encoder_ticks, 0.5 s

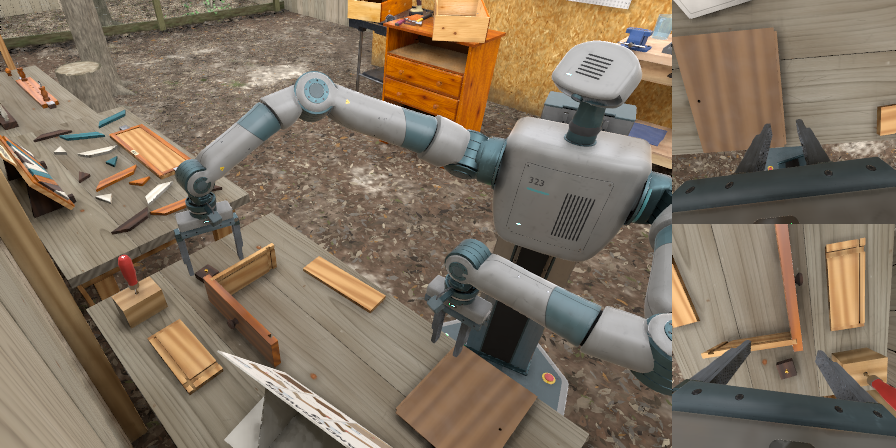R joints -44 125 2 64 -43 66 -79, 551 -732 135, 0 0 -100, 83 -55 0, 120. L joints 87 1 -89 104 -93 91 -89, 458 -126 83, 0 0 -100, -21 -98 0, 45. Torso joints 663. Base. Camera 1110 -47 911, -68 -39 -62, -50 87 0
1552,3469,2073,2771,1562,2794,1150,120,3038,2056,1034,3230,990,3087,1035,45,663,0,0,2048

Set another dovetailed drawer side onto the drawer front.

1558,3471,2070,2778,1560,2793,1155,120,3038,2061,1034,3234,989,3086,1035,45,663,1,-116,2196
